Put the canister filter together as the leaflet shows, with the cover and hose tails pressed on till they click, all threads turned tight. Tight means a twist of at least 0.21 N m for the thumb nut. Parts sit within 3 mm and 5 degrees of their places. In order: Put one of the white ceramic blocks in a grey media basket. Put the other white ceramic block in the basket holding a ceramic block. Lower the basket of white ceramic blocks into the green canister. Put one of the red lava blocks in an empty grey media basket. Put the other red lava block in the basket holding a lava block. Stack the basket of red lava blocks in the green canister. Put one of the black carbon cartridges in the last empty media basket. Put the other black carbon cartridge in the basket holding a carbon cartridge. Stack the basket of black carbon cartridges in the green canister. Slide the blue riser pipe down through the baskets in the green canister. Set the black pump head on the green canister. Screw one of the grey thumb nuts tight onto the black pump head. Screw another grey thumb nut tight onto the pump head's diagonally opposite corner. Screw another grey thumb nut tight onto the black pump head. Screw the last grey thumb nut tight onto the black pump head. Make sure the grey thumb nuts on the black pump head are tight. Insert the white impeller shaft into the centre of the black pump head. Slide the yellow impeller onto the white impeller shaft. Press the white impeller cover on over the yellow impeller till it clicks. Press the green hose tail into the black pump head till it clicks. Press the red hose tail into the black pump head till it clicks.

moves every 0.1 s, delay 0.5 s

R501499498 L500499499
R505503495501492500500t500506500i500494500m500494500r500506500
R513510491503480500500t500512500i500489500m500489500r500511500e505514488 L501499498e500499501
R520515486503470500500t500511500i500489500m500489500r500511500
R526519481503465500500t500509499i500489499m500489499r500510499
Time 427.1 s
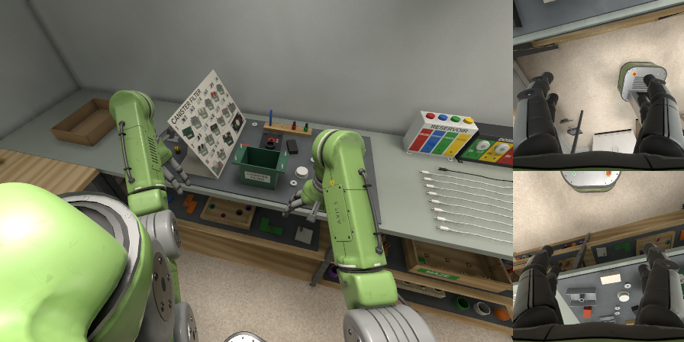C546 R538634332500600500411500546126t518426647i518574647m482574647r482426647e545597259 L427634368500600500589500454126t518574647i518426647m482426647r482574647e449599300

R529521478502463499500t500506500i500489500m500489500r500511500
R531523475500462498500t500505500i500489500m500489500r500511500
R533523472499462498500t500505500i500488500m500488500r500512500
R535524470498463498500t500507500i500489500m500489500r500511500
R531521473497469498500t500508500i500489500m500489500r500511500
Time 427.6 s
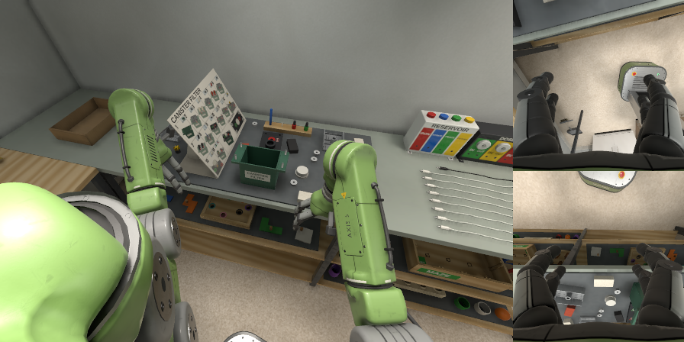C546 R544638327499600503401499514108t518438647i518562647m482562647r482438647e547600254 L427633368500600500589500454126t518574647i518426647m482426647r482574647e450598300

R523515478497477499500t500509500i500489500m500489500r500511500
R515509486498486499500t500509500i500495500m500495500r500505500
Rt500509500i500495500m500495500r500505500
R501500498t500508500
Ri500488498m500488498r500512498
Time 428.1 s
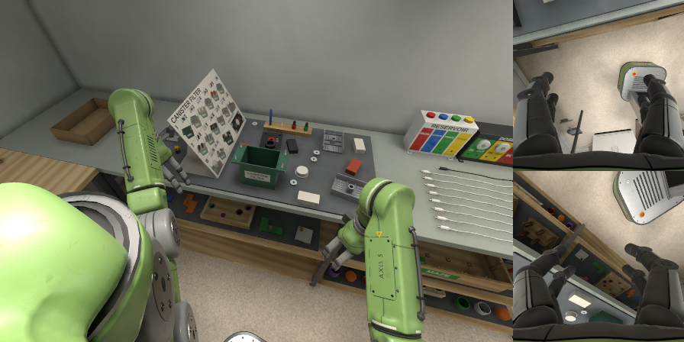C546 R561651314499600502415501448081t518448647i518545647m482545647r482455647e551608240 L427633368500600500589500454126t518574647i518426647m482426647r482574647e449598300

Rt500520496i500468491m500468491r500532491
Rt500503500i500497500m500497500r500503500
Rt500498500i500511502m500511502r500489502
R501499498
Rr500490501
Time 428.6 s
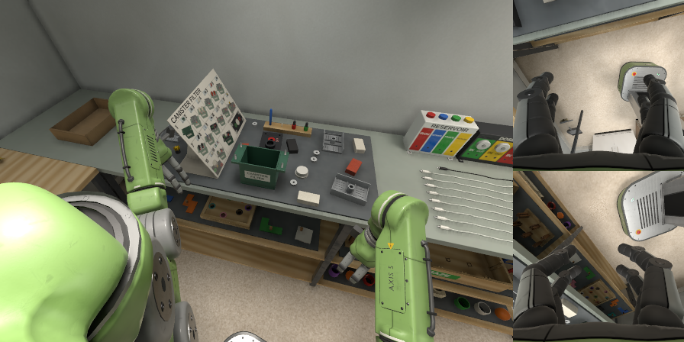C546 R566654309500600500425500434058t518461647i518536647m482536647r482464647e552610236 L427633368500600500589500454126t518574647i518426647m482426647r482574647e449598300

hold
hold
hold
B501500501
B505498508
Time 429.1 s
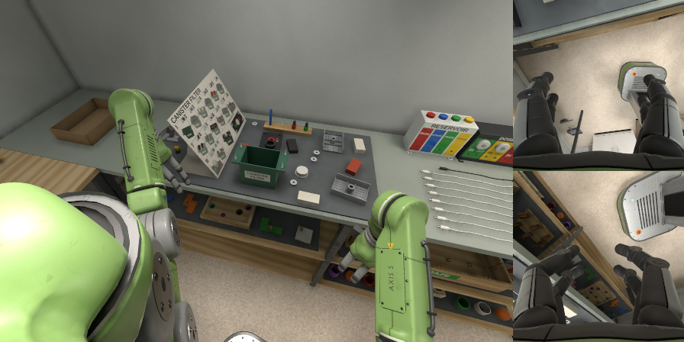C546 R567654309500600500425500434052t518465646i518533647m482533647r482466647e552610236 L427633368500600500589500454126t518574647i518426647m482426647r482574647e449598300

B513494521
B522490535
B531486548
B538484558
B542482566
B546481571
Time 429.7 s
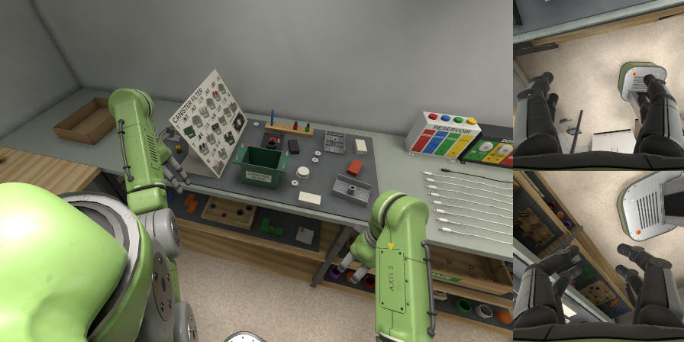C546 R567654309500600500425500434054t518465646i518535647m482535647r482464646e552610235 L427633369500600500589500454126t518574647i518426647m482426647r482574647e450598301

B547481574
B547482573
B545482570
B542483565
B536485556
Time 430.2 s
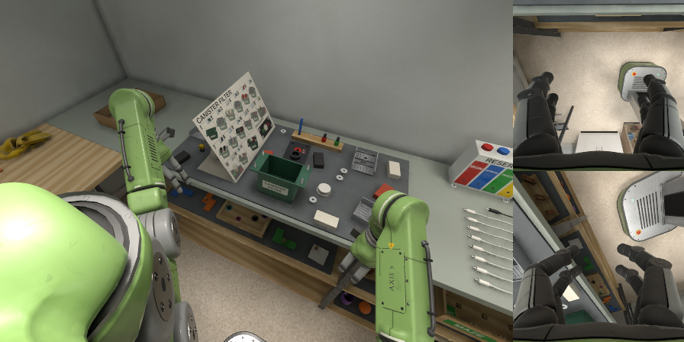C546 R566654309500600500425500434054t518465646i518535647m482535647r482464646e549610233 L427633369500600500589500454126t518574647i518426647m482426647r482574647e449598300

B528488545
B520491533
B511495519
hold
hold
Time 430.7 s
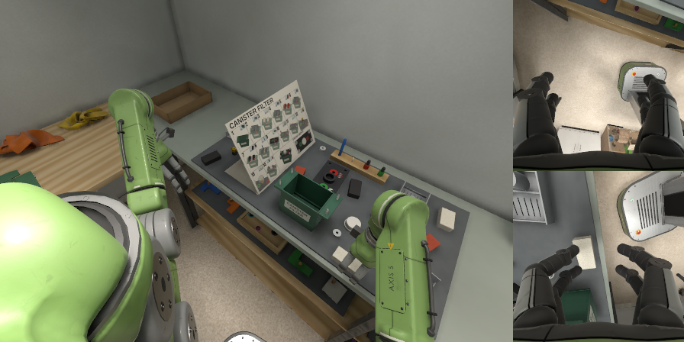C546 R566654309500600500425500434054t518465646i518535647m482535647r482464646e549610233 L427633368500600500589500454126t518574647i518426647m482426647r482574647e449598299

hold
hold
hold
hold
hold
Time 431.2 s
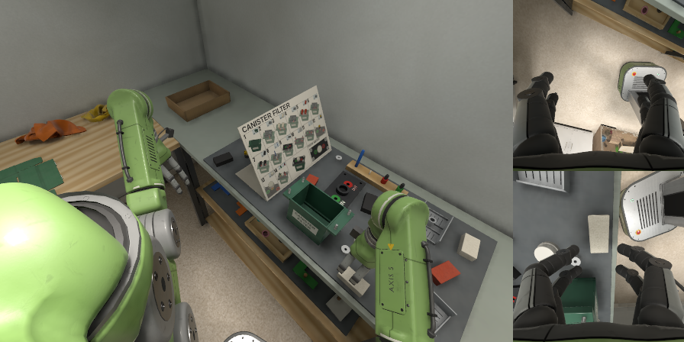C547 R566654308500600500425500434054t518465646i518535647m482535647r482464646e551610235 L426633368500600500589500454126t518574647i518426647m482426647r482574647e449598299

hold
hold
R504510494e500511497 Le500499500
R508521490e500521493 Le500498500
R508524490e500520492
